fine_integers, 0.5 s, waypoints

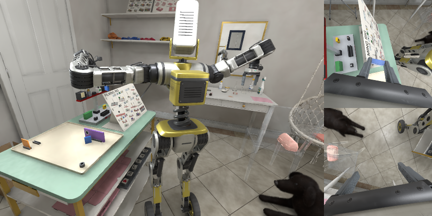R 192 -649 339, 0 0 -100, 0 100 0, 110. L 257 441 338, 34 -47 -81, -81 -59 0, 35. Base. Camera -748 322 560, 90 -24 -37, -25 -97 4
19205,-64899,33869,6,31414,-5,11000,25659,44052,33789,24531,-12423,7855,3473,0,0,0

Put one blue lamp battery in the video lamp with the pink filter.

19262,-64856,33759,5,31414,1,11000,38522,45938,35789,28740,-4323,9336,12,0,-4,-2
